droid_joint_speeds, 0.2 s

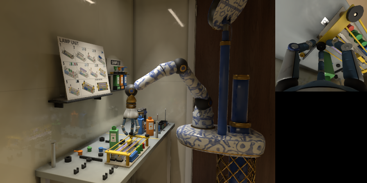R joints -62 40 -30 88 22 57 -74, 446 345 77, 0 1 -100, -17 98 0, 34, tips 0 -25 147, 22 12 146, -22 13 147. Torso joints 527. Base. Camera -34 1514 430, 35 -93 -8, -94 -35 0

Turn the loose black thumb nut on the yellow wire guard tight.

[0.36, -0.12, 0.54, 0.03, -0.40, -0.10, -1.84, 0.76, 0.000, 0.000, 0.000, 0.000, 0.000, 0.000, 0.000, 0.000, 0.000, 0.002, 0.000, 0.000, 0.00]
